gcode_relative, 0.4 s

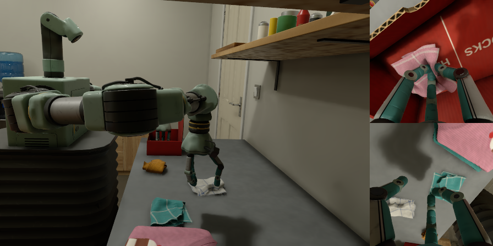R 494 -209 130, -1 0 -100, -98 17 1, 38, tips 0 -61 146, 9 5 146, -9 5 147. L 404 491 25, 0 0 -100, 0 100 0, 1, tips 0 15 147, 6 -1 148, -4 -2 148. Base. Camera 386 -898 443, 10 98 -20, 100 -9 4

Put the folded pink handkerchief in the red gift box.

T1 G91 G1 X0.0 Y0.0 Z0.0 A0.0 B0.0 C0.0 S38.4
T2 G91 G1 X0.0 Y0.0 Z0.0 A0.0 B0.0 C0.0 S6.8
T2 M100 (thumb) 0.0 25.8 8.9
T2 M100 (index) 27.8 -16.2 17.9
T2 M100 (middle) -27.8 -15.9 18.5
